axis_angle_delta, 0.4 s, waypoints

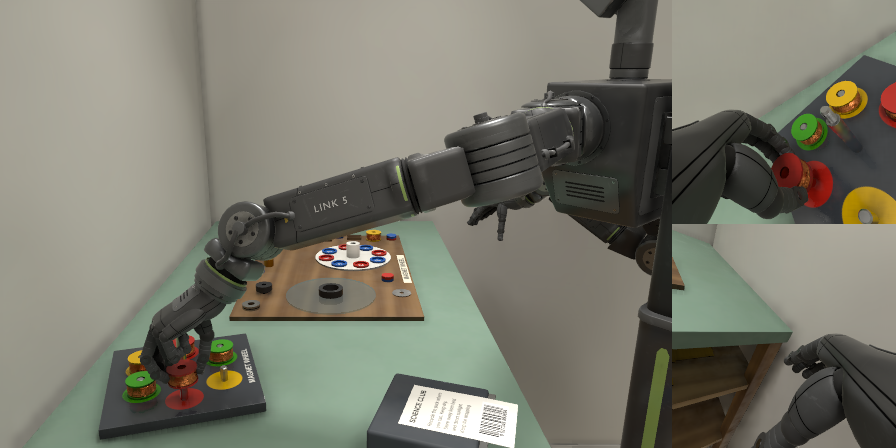R 430 -146 13, 20 29 -93, 98 -5 20, 81, tips 13 -10 103, 18 89 104, 3 90 105, -11 90 102, -24 88 86. L 205 794 61, 0 0 -100, -40 -92 0, 28, tips 13 -20 104, 20 -60 106, 5 -61 105, -9 -36 47, -18 -35 43. Base. Camera -411 1044 430, 75 -61 -27, -63 -77 -1

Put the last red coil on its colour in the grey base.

right position: 0.0 0.0 0.0
left position: 0.2 -0.1 -0.3; rotation: 0.41 -0.91 -0.01 0.6; gripper: 1.4; thumb: 0.1 -2.1 -0.6; index: -0.1 1.0 -0.3; middle: 0.1 1.2 -0.4; ring: 0.0 0.0 0.0; little: 0.1 0.1 0.1
base: 0.0 0.0 0.0
